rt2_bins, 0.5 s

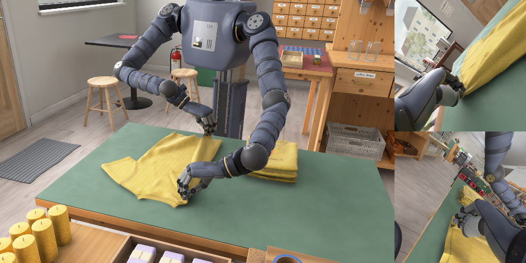R 291 167 48, -11 29 -95, -35 88 31, 0, tips 15 51 120, 27 51 124, 3 56 126, -13 49 122, -27 52 109. L 632 352 26, 33 -27 -91, -34 86 -38, 0, tips 12 -48 121, 22 -53 125, 3 -57 126, -13 -50 122, -27 -51 109. Base. Camera 1229 832 583, -72 -55 -43, -62 78 3

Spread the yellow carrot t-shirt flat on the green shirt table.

0 132 118 111 133 130 128 255 128 128 128 128 128 128 128 128 128 128 128 128 128 128 128 128 128 128 128 128 128 255 128 128 128 128 128 128 128 128 128 128 128 128 128 128 128 128 128 128
